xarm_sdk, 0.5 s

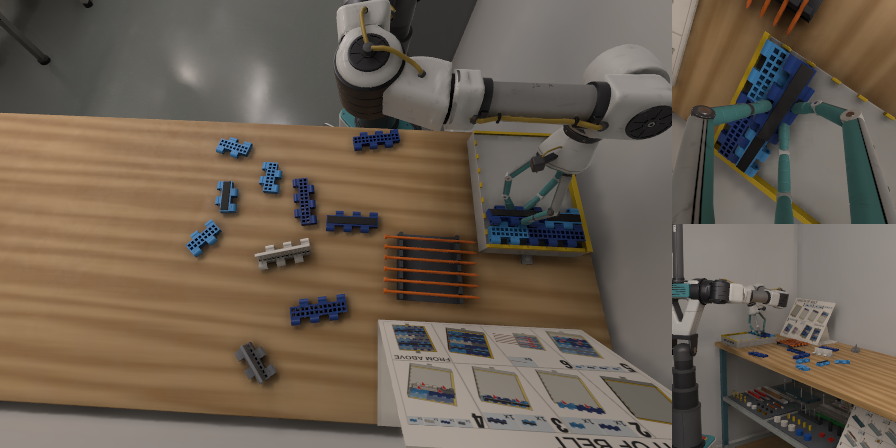R 649 -210 59, 22 -19 -96, -75 59 -29, 28, tips 0 -26 199, 15 9 200, -15 9 200. Base. Camera 610 -684 682, -27 20 -94, 60 80 0
arm.set_servo_cartesian([649.2, -209.7, 58.8, -163.1, -0.4, -128.4])
arm.set_gripper_position(136)
arm.move_thumb(0.0, -26.1, 198.9)
arm.move_index(15.3, 9.4, 199.6)
arm.move_middle(-14.7, 8.7, 199.7)
base.move(0.0, 0.0, 0.0)

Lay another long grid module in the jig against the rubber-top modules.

arm.set_servo_cartesian([649.2, -209.8, 58.8, -163.1, -0.4, -128.4])
arm.set_gripper_position(152)
arm.move_thumb(0.0, -27.4, 198.9)
arm.move_index(16.2, 9.8, 199.5)
arm.move_middle(-17.0, 9.8, 199.7)
